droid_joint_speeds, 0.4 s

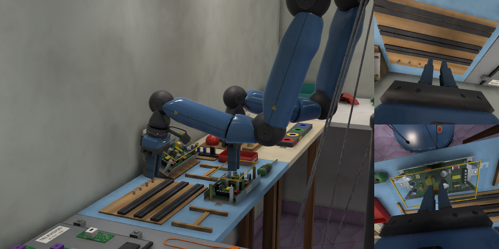R joints -50 8 97 0 -105 44, 343 93 85, 1 0 -100, -9 100 0, 13. L joints 12 9 97 1 -97 -6, 518 301 95, 17 2 -99, -9 100 0, 20. Torso joints 750. Base. Camera -392 1637 650, 49 -84 -24, -86 -50 -1

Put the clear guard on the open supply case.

[0.00, 0.01, -0.09, 0.01, 0.06, 0.02, 1.00, 0.00, 0.00, 0.00, 0.00, 0.00, 0.00, 0.78, 0.000, 0.000, 0.000, 0.000]
